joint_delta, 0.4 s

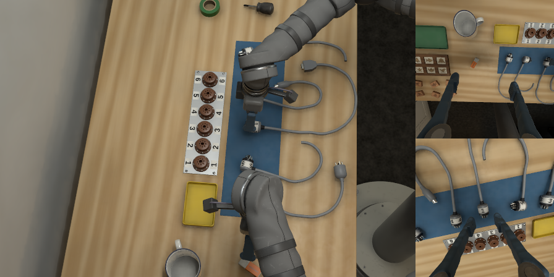R joints 79 14 -87 79 -131 100 -160, 570 11 77, 2 8 -100, -25 97 7, 47. L joints 90 65 -78 116 139 -125 104, 450 325 234, 0 0 -100, 14 -99 0, 124. Camera 378 610 1498, 18 -33 -93, -93 -37 -5

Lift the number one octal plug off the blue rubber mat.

R466489488473491460505500
